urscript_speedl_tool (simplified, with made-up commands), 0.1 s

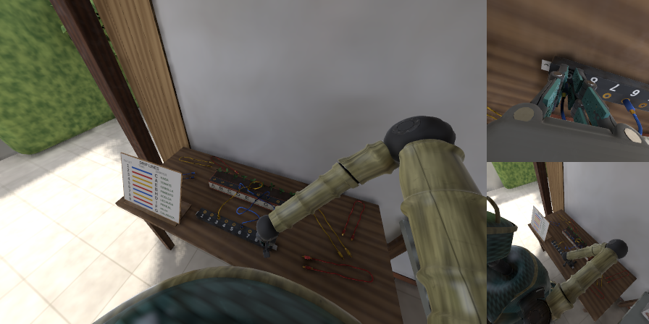R 109 804 330, 8 98 19, -92 0 40, 12. Base. Head 23 42. Camera 862, 0 67 75, 100 0 0

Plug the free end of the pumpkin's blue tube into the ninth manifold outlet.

speedl(in_tool([0.000, 0.000, 0.000, 0.00, 0.00, 0.00]), a=5)
rq_move(255)
set_base([0.000, 0.000, 0.00])
set_head([0.00, 0.00])
